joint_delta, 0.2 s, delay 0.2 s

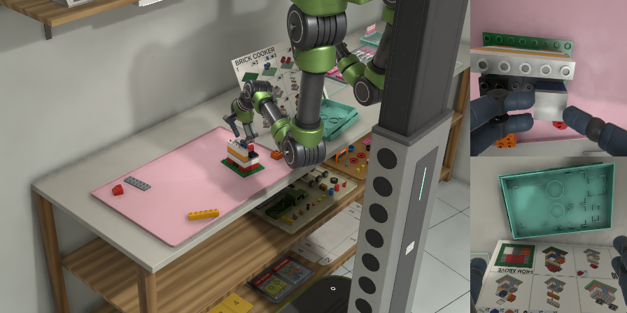R joints 16 6 115 -38 -102 -126, 464 -400 997, 0 0 -100, -9 100 0, 126, tips 0 -75 146, 12 74 147, -12 74 147. L joints -26 -4 104 -14 -60 -159, 482 48 868, 4 -1 -100, 99 -15 4, 25, tips 0 21 128, 12 -21 130, -12 -21 130. Torso joints 701. Base. Camera -833 1528 2034, 57 -63 -53, -74 -68 1

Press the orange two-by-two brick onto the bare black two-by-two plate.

R500500500500501500500i500500500m500500500 L404495520427445616497t500498501i500502501m500502501 B500500500
